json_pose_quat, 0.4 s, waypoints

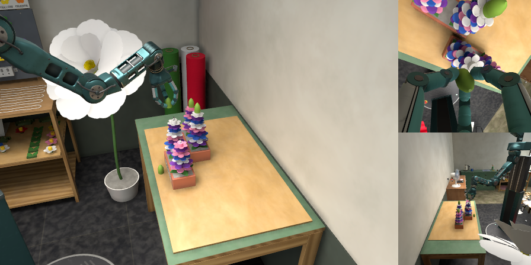R 628 -83 1068, 8 -29 -95, -53 -82 20, 21, tips 0 -18 152, 16 9 151, -17 10 151. Base. Camera -191 -1028 1731, 61 57 -55, 68 -73 -1
{"arm": {"position": [0.628, -0.083, 1.068], "rotation": [0.130, 0.951, -0.270, 0.081], "gripper": 0.021, "thumb": [0.000, -0.018, 0.152], "index": [0.016, 0.009, 0.151], "middle": [-0.017, 0.010, 0.151]}, "base": [0.000, 0.000, 0.000]}

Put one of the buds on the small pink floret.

{"arm": {"position": [0.594, -0.146, 1.080], "rotation": [0.120, 0.976, -0.149, 0.102], "gripper": 0.007, "thumb": [0.000, -0.007, 0.147], "index": [0.003, 0.001, 0.144], "middle": [-0.004, 0.001, 0.143]}}
